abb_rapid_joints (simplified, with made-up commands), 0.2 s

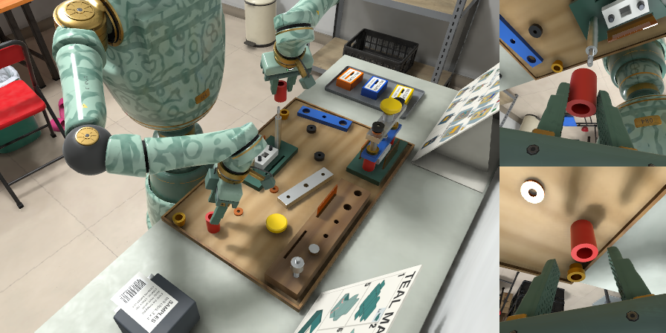R joints 76 42 -87 97 124 -128 57, 419 -265 80, -27 -26 -93, 70 -71 -1, 54. L joints 99 11 -91 90 158 -135 93, 393 44 234, -29 24 -93, -63 -78 -1, 30. Torso joints 355. Base. Camera 870 -676 822, -45 54 -71, 79 61 -4
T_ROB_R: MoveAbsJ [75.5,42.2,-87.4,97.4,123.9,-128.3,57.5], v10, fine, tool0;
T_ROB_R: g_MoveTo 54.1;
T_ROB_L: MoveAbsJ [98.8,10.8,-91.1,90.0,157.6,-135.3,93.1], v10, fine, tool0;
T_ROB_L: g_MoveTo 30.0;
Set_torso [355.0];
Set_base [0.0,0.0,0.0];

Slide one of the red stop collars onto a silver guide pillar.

T_ROB_R: MoveAbsJ [75.3,42.2,-87.3,97.5,123.4,-128.2,57.4], v10, fine, tool0;
T_ROB_L: MoveAbsJ [96.5,9.5,-91.1,89.0,155.0,-134.9,92.0], v80, fine, tool0;
T_ROB_L: g_MoveTo 20.2;
Set_base [0.2,-0.2,0.0];
